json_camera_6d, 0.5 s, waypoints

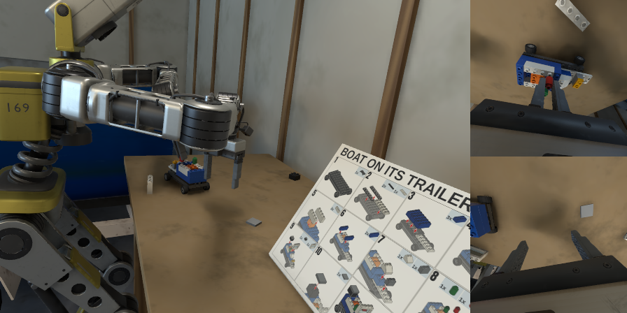R -39 63 925, -9 96 27, 81 23 -54, 86. L -174 -5 1084, 19 88 45, -58 -27 77, 14. Base. Camera 419, 9 -96 -27
{"right": {"position": [-0.039, 0.063, 0.925], "rotation": [0.576, -0.173, 0.799, 0.813, 0.229, -0.536], "gripper": 0.086}, "left": {"position": [-0.174, -0.005, 1.084], "rotation": [-0.796, 0.400, -0.454, -0.576, -0.271, 0.771], "gripper": 0.014}, "base": [0.000, 0.000, 0.000]}

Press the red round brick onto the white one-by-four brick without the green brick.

{"right": {"position": [-0.039, 0.063, 0.925], "rotation": [0.576, -0.173, 0.799, 0.813, 0.229, -0.536], "gripper": 0.086}, "left": {"position": [-0.174, 0.002, 1.087], "rotation": [-0.795, 0.400, -0.457, -0.578, -0.271, 0.770], "gripper": 0.000}, "base": [0.000, 0.000, 0.000]}
